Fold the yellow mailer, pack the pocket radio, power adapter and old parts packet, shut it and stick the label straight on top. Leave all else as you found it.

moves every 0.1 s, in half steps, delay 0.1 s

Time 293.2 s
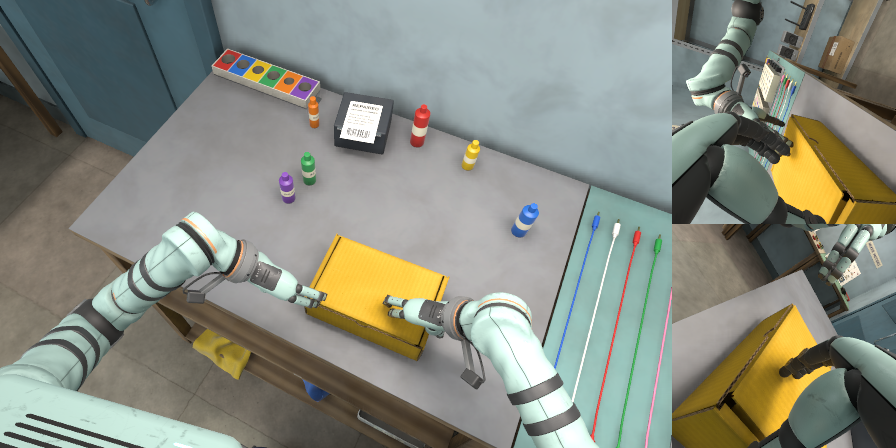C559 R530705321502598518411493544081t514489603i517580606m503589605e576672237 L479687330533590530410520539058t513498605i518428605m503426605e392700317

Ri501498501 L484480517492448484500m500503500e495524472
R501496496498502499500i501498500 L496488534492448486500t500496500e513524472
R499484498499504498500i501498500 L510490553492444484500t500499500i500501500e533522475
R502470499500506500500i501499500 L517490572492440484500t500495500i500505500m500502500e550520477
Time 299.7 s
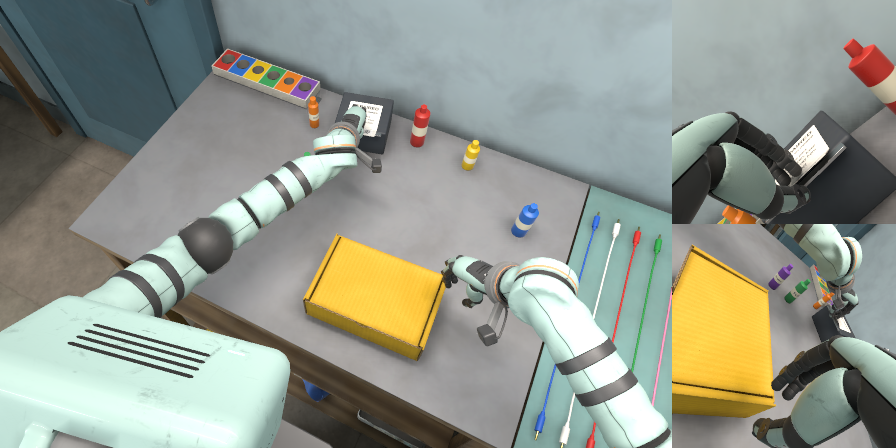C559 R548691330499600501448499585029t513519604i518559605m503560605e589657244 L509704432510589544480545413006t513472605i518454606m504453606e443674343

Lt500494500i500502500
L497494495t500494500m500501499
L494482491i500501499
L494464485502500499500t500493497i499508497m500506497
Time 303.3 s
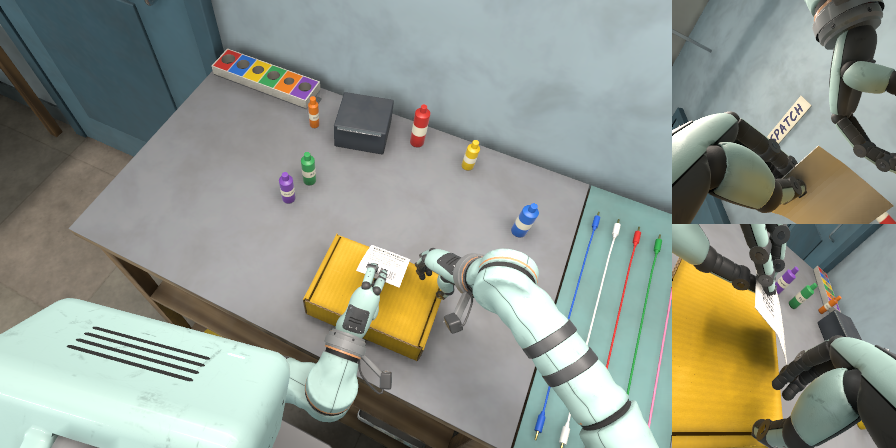C559 R537696337499600500448499585030t513518604i518560605m503560605e585661254 L514686336533538587487593465000t513467604i519459605m503458605e427712307

R499496496 L495530487496500501500
L492532486493500504500i500506497m500503498
L492534484489500505500i500506498e492506484
L490532486486500504500t501490497e494506483
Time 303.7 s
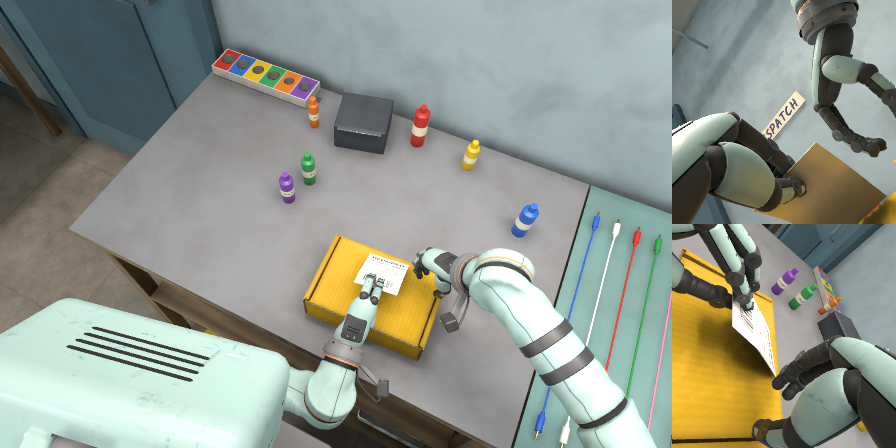C559 R537696337499600501448499585030t513518604i518560605m503560605e585662254 L513694333532541585485591461000t513467604i518458605m503458605e424714304

L491528488486500504500e493508481
L493522489487500505500i499508497m501503499e497506482
L496514491487500505500e498504486
L497506495
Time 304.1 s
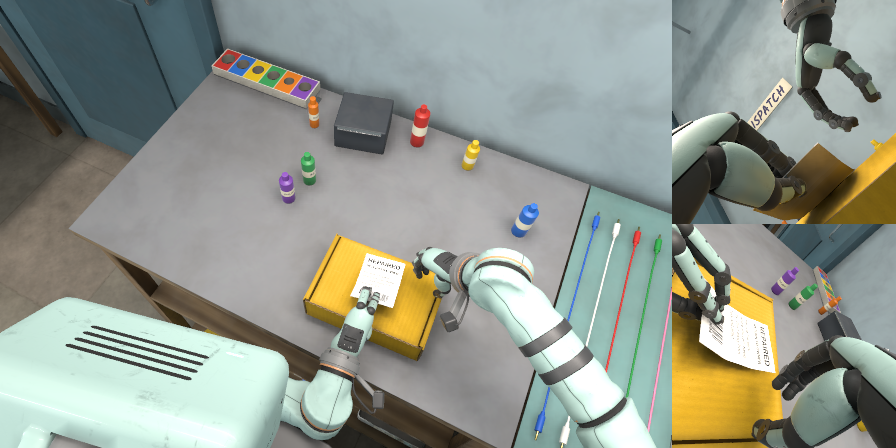C559 R537696337499600501448499585030t513518604i518560605m503560605e585661254 L512700331530551581482586452000t513467605i518459605m503458605e423715300

hold
hold
hold
L495490503504506499500
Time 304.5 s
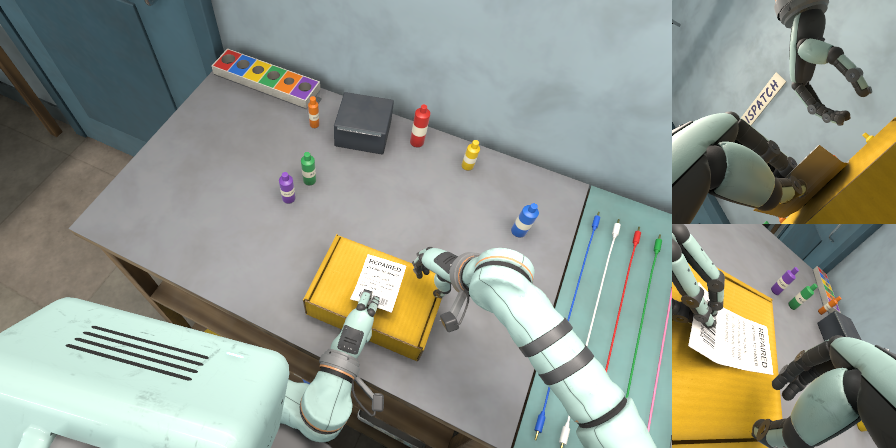C559 R537696337499600501448499585030t513518604i518560605m503560605e585662254 L512701330530553580482585451000t514467605i519459605m504458605e423715300

L493482506507512496500
L492480508507514496500
L492482508507514496500
L493496504502510499500
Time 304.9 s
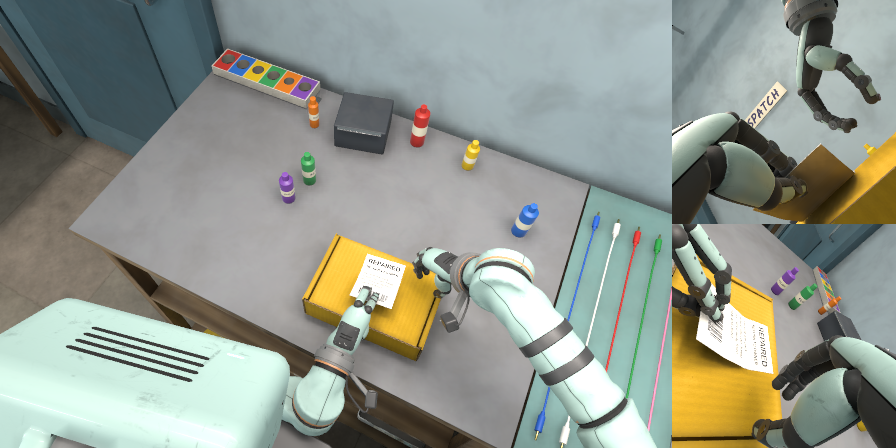C559 R537696337499600501448499585030t513518604i518560605m503560605e585662254 L512698332538549579479587456000t514468605i519459605m504459605e419714306

L495508497497504503500
L496512493493500504500
L496512493493500504500
L497508495494500502500
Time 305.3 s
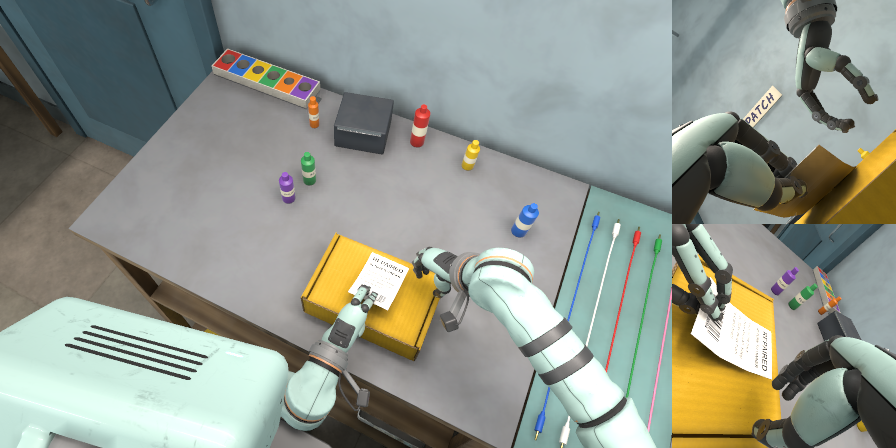C559 R537696337499600501448499585030t513518604i518560605m503560605e585662254 L511700331539551576477586454000t514468605i519459605m504459605e417715305

Lt501489496i498505498m500502499
hold
hold
R459500517500502500500
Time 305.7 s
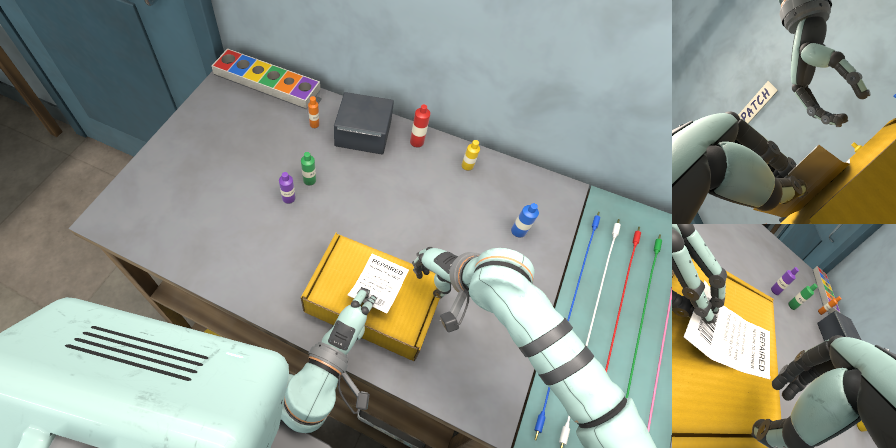C559 R537696337499600501448499585030t513518604i518560605m503560605e585662254 L511701331539553575476585453000t513467605i517459605m504458605e417715305

R420504535
R406510543499502498500
R411514538
R443520521502502499500
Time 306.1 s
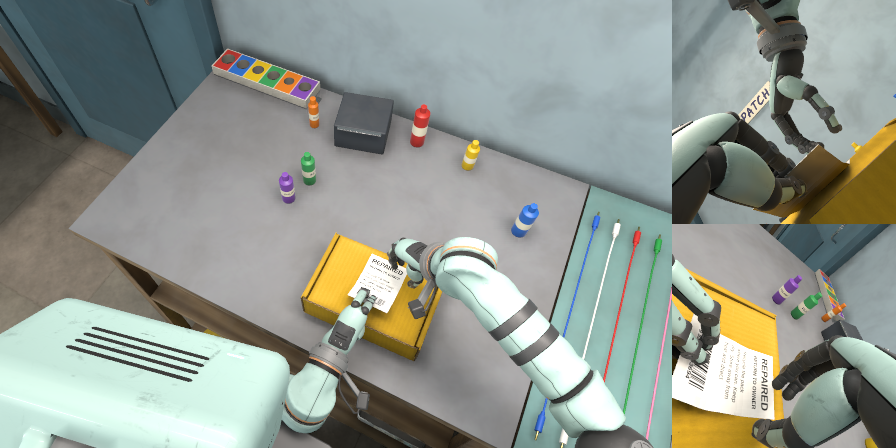C559 R522698344500600500449500586030t513518604i518560605m503560605e577665268 L511701331539553575476585453000t513467605i517459605m504458605e417715305

R481526505
R498524499
R499518498
R499512498
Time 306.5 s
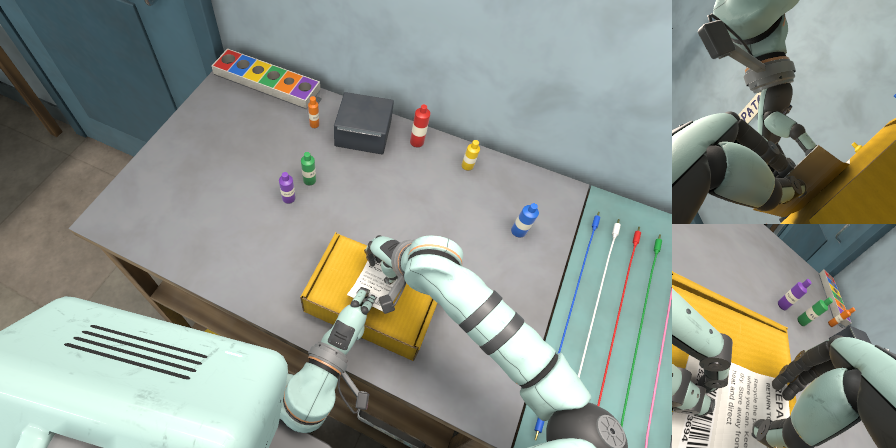C559 R517704346500600501450499586030t513518604i518560605m503560605e575668269 L511701331539553575476585453000t513467605i517459605m504458605e417715305

R499508498
hold
Rt499501500 L498496499
hold
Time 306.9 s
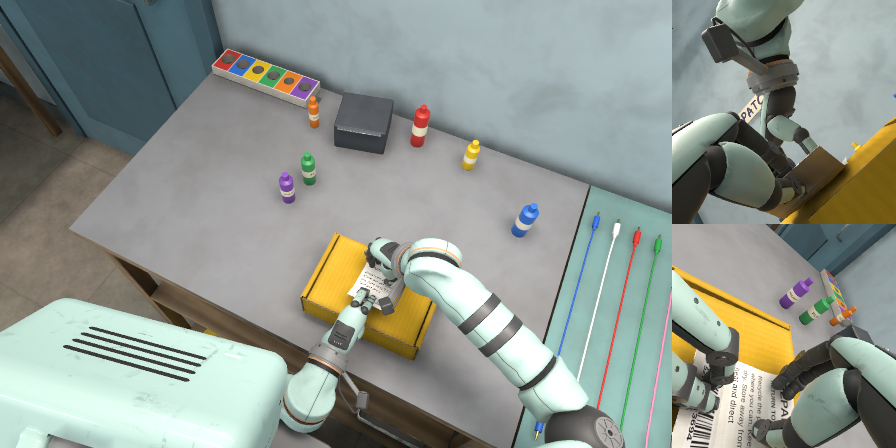C559 R517704346500600501450499586030t513517604i518560605m503560605e575669269 L511701331539553575476585453000t513468605i517459605m504458605e417715305

hold
Rt499501501m500501501 Lt500494498i500502499m500502499
Lt499500500i500499500m500501500
Lt500501500m500499500
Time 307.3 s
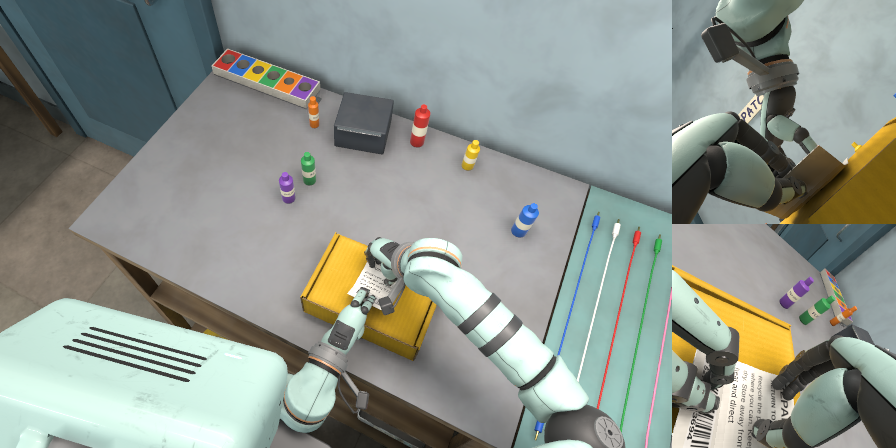C559 R517704346500600501450499586030t513518604i518560605m503560605e575668269 L511701331539553575476585453000t513468605i517459605m504458605e417715305

Rm500501500 Lt500501500i500497501m500498500
Lt500501499i500496501m500496500
Lt500500499i500494501m500496500
Lt500506499i500487501m500490500
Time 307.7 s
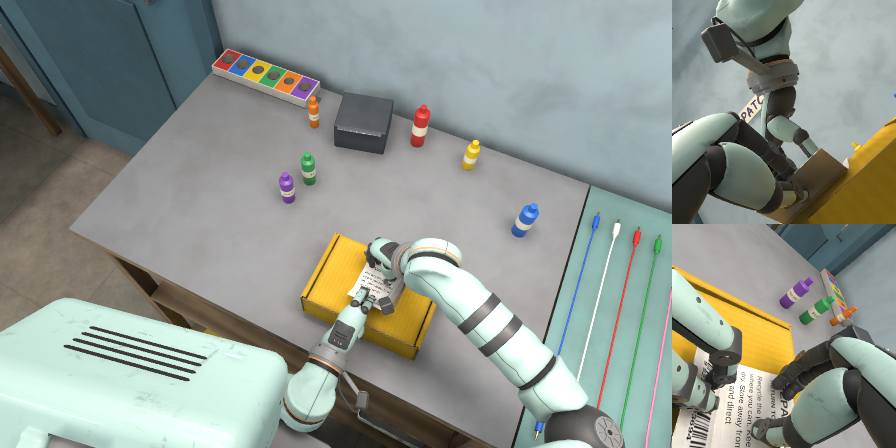C559 R517704346500600501450499586030t513518605i518560605m504560605e575669269 L511701331539553575476585453003t513473605i517459605m504456605e417715305

Rt498501499 Lt500510499i500484501m500488500
Lt500510498
Lt500507498i501492499
Li501497499
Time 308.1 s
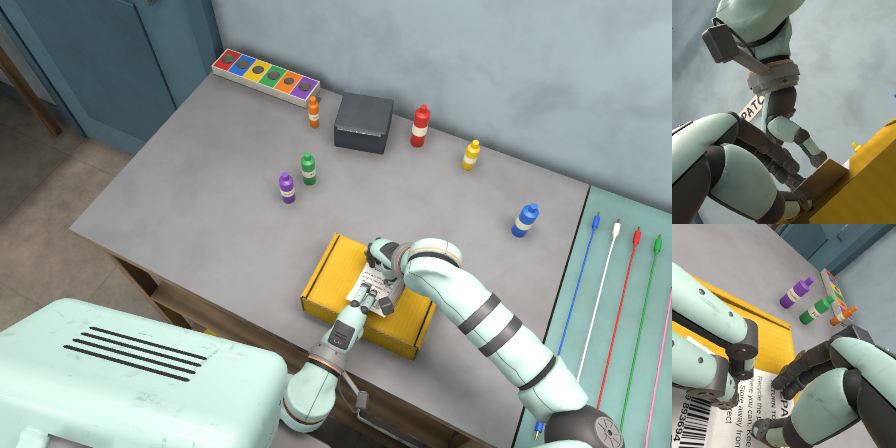C559 R517704346500600501450499586029t512518604i518560605m504560605e575669269 L511701331539553576476585453025t513482604i517445606m504444605e417715305

hold
Rm500502501 Lt500502500
Lt500501501
hold
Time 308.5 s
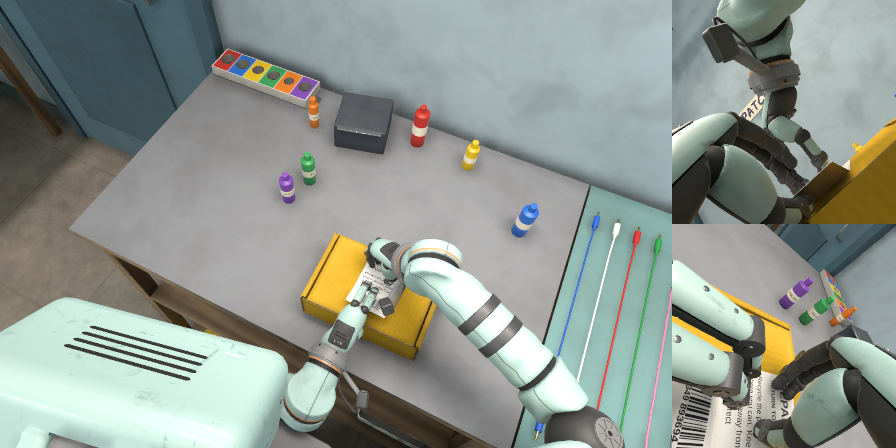C559 R517704346500600501450498586029t512518604i518560605m504560605e575669269 L511701331539553576476585453027t513483603i518443605m504443605e417715305

Ri499501500 Lt500500501
hold
Rt500500501 Lt500499501
Ri500501500
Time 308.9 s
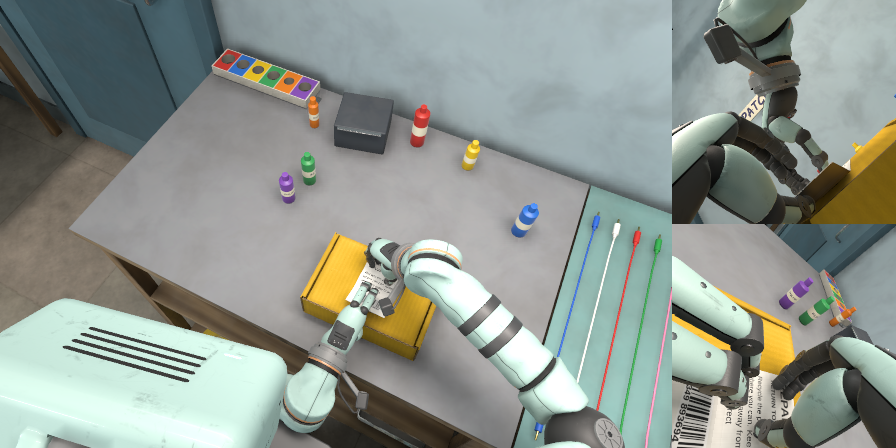C559 R517704346500600502450498586029t512518604i517560605m503560605e575669269 L511701331539553575476585453027t513483604i518443605m504443605e417715305

Lt500498500
Rt501499500 Lt500498500
L499498502
Ri500499500
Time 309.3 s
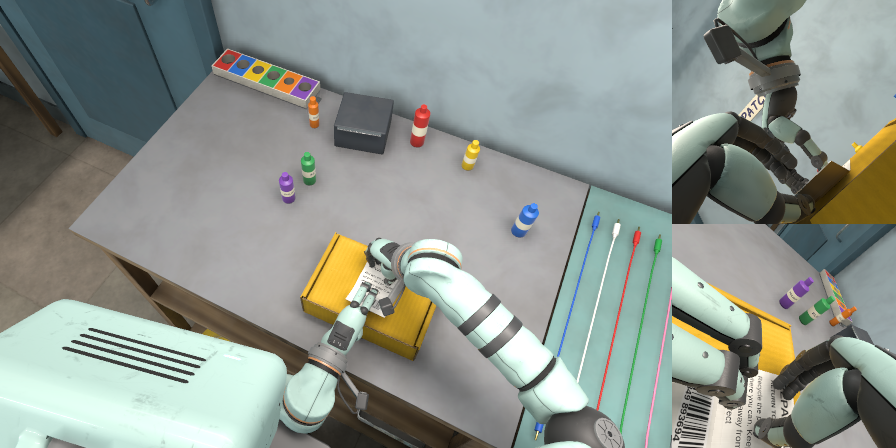C559 R517704346500600501450499586029t512519605i517561605m504561605e575669269 L511701331539553575476585453025t513481604i518443605m504443605e417715305

L501498502t500499500
L500498500t500498500
Rt501499500
Rm499502501 L498498499t500502500i500496500m500496500
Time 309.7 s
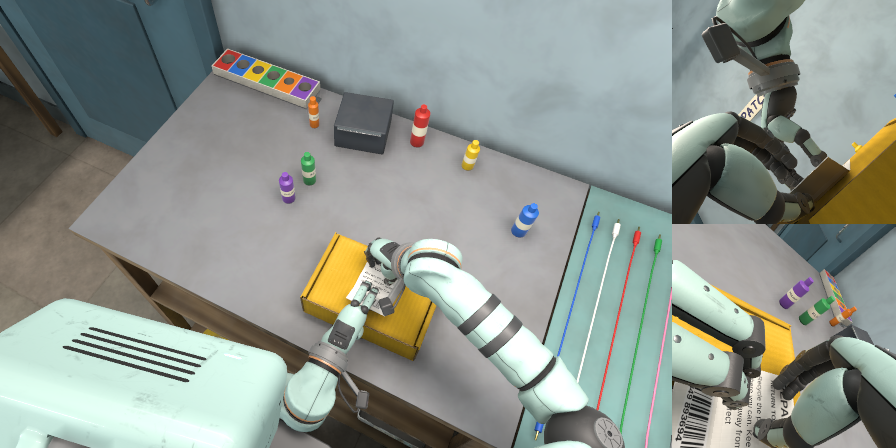C559 R517704346500600501450499586029t512518604i517561605m504560605e575669269 L511701331539553575476585453024t513480605i518443605m504443605e417715305

L496498493t500509500i500491500m500490500
Ri501499500 L492498486t500514500i500486500m500485500
L489498480t500518500i500483500m500483500
R499504498498500501500 L488498478t500521499i500486500m500486500e497504495
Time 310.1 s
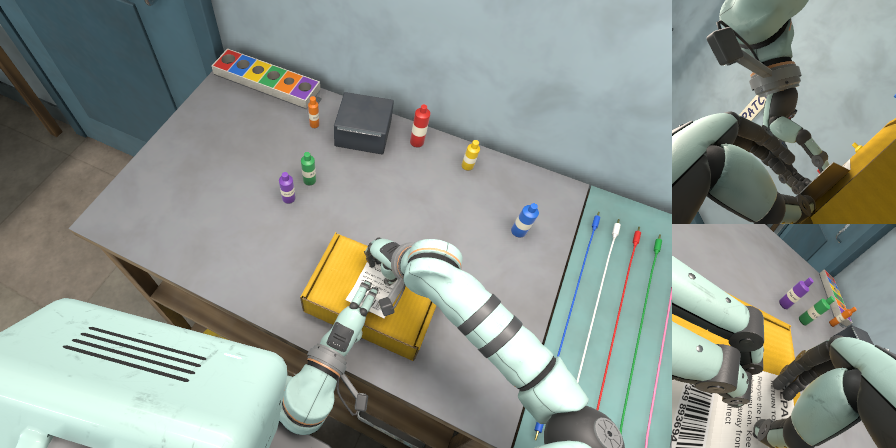C559 R517704346500600502450498586030t512518604i518561605m503560605e575669269 L510701329539553576476585453039t513484604i518433605m504432605e416715303

Rm500503501 L491500480t500523499m500492500e497502495
R499502498t502499500 L490500484t500524498e495502495
R499490496m500503502 L481490497t500526497
R496480493i499500500 L470480510t499527496
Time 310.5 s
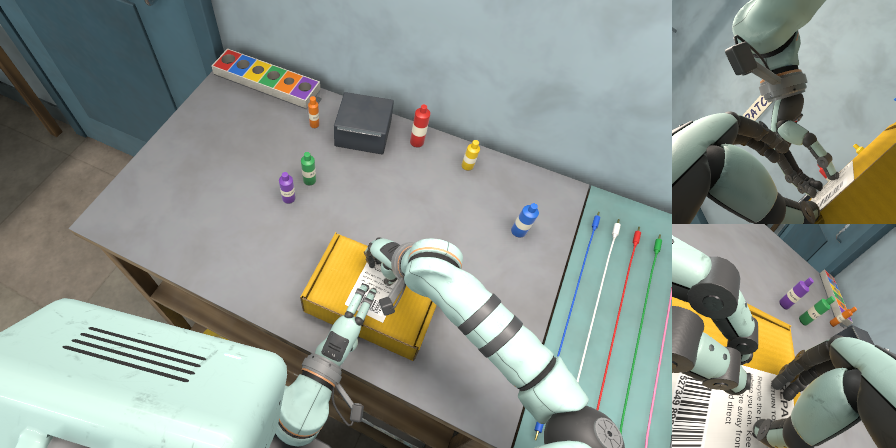C559 R517704346499600501450499586030t513518604i518560605m503561605e575669269 L508700326539553575477585453055t514489605i518422605m504422605e415716303

R487480474t499500500m501500500e506498492 L454470522t497525495
R479490458m501498499 L442462532501500502500t496515496
R483502467 L439460545495500503500t496506498
R492510486 L443462560489500507500t498493502e455484534
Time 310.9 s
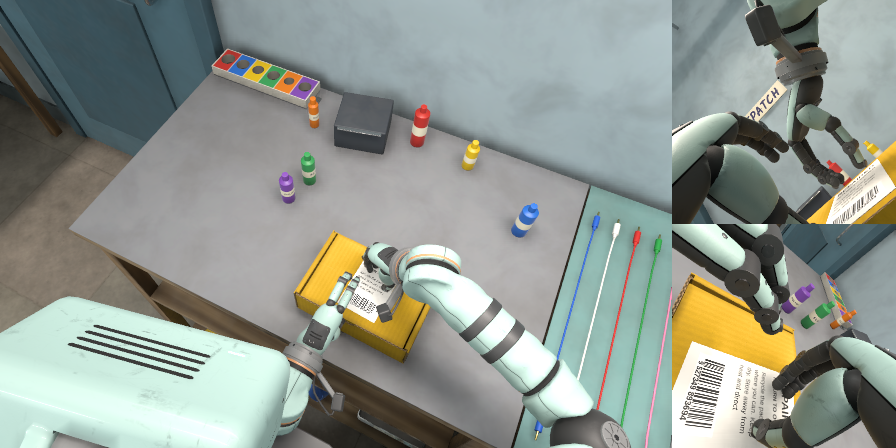C559 R514702340499600501450499586031t513517604i517560605m504562606e576669266 L498693332539554575475584452081t513515601i518422605m504422605e406715307

R497514497 L447466582480502511500t500487503e458476546
R498514499 L449466600473502515500t501487503e465472550
R498496499 L452468603471504516500t501491501e478472549
R496480493 L459470597471504516500e488470551
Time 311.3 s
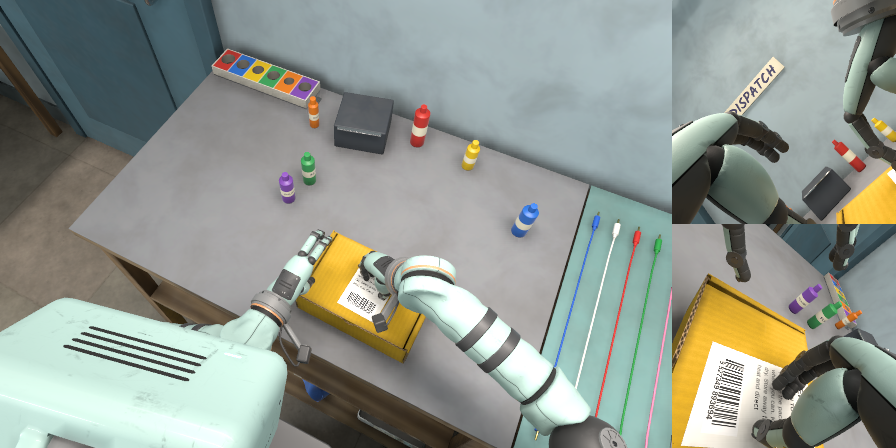C559 R514705340499600501450499586030t513517604i517560605m504561605e576670266 L486687350534569564467572439069t512503604i518422605m504422605e398709318

R487480472 L470476576476502512500t500498500
R480492454 L482482550486502508500
R484504463 L491490523493500504500
R494510483 L495494505
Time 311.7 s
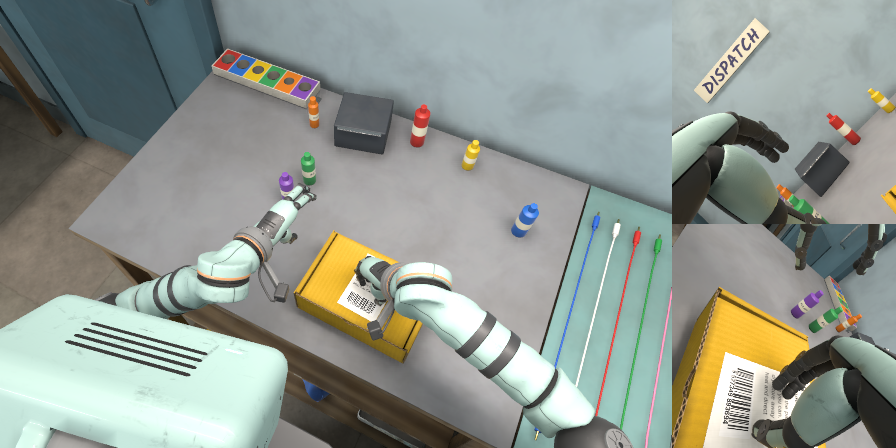C559 R511702333500600501450499586031t513517604i517560605m504561606e578669264 L481683365530581551460559430066t513500604i518422605m504422605e397705324

R498514494
R499514498
R498508499
R499502498
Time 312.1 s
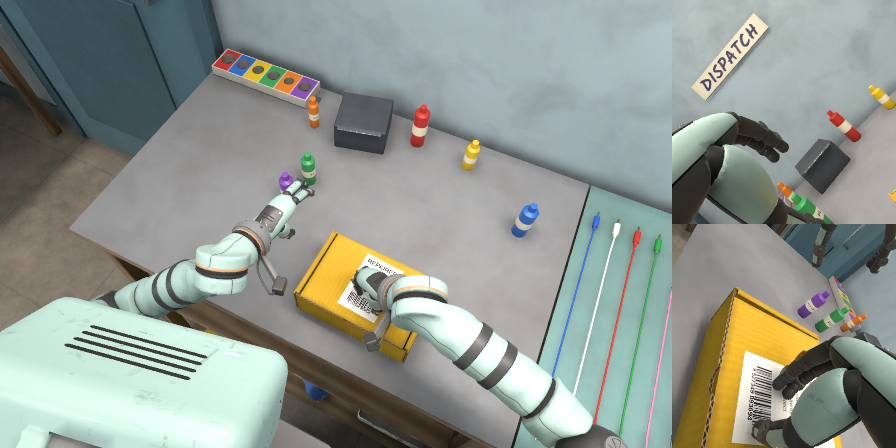C559 R511705333499600501450499586030t513517604i517560605m504561605e577671263 L480683365530581551460559430066t513500604i518422605m504422605e397705324

R499486498t500501500m499500500
R499470498i501501500
R499472498i500501500
hold
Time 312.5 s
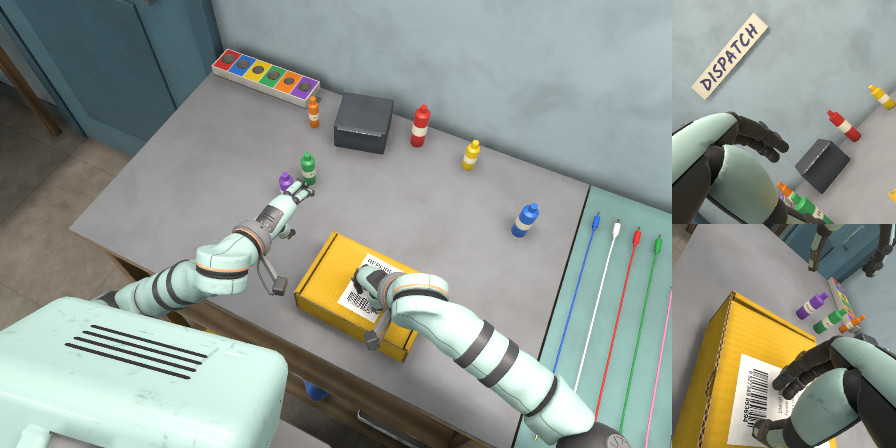C559 R511701332499600501450499586030t513518604i518560605m503561605e578668264 L480683365529581551460559430066t513500604i518422605m504422605e398705324

Rm501500500
hold
L499498498
hold
L499498496
R500498500
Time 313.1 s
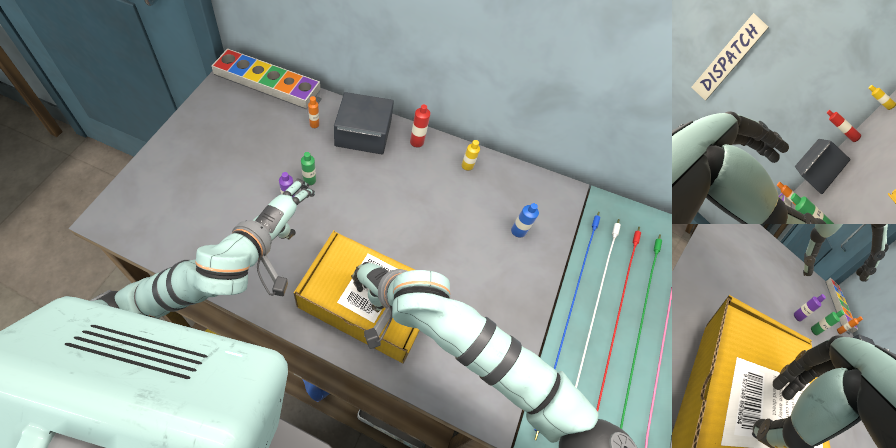C559 R511701332499600501450499586030t513518604i517561605m504561605e578668264 L480683365529581551460559430066t513500604i518422605m504422605e398705324

hold
hold
hold
R520486491502500499500t500494500i500506500m500506500
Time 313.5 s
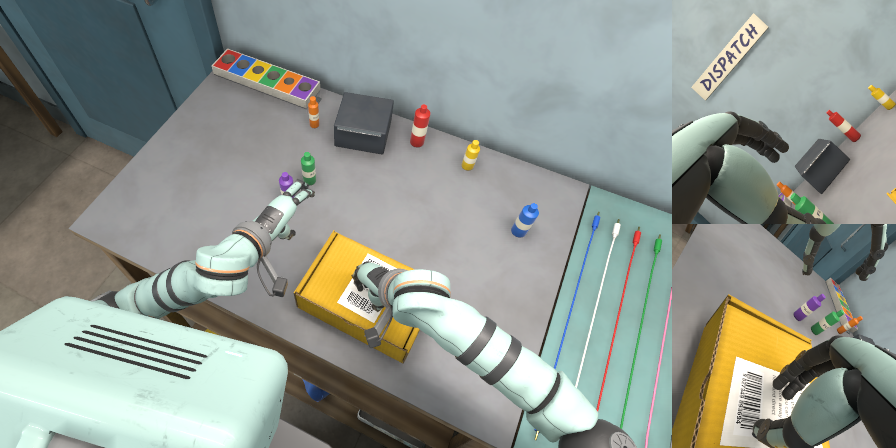C559 R511701333499600501450499586030t513518604i517561605m504561605e578668264 L480683365530581551460559430066t513500604i518422605m504422605e398705324

R547472484502500501500t500488500i500511500m500512500
R578456474505500503500t500483500i500516500m500517500
R603444467505500503500t500486500i500513500
R615438464505500503500e539450403
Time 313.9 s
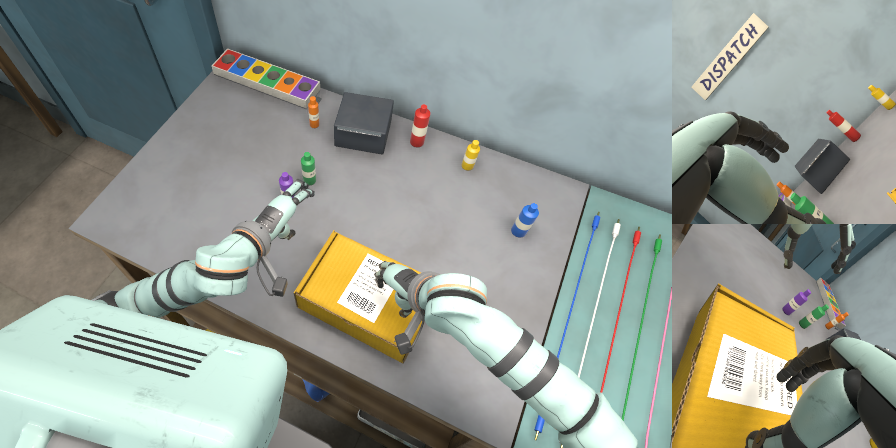C559 R527693328498600504450496586059t513504605i517576605m504576605e586660250 L480683365530581551460559430066t513500604i518422605m504422605e398705324

R611438465505500503500
R586452472505500503500
R559466481 L498498499
R529480491502500499500
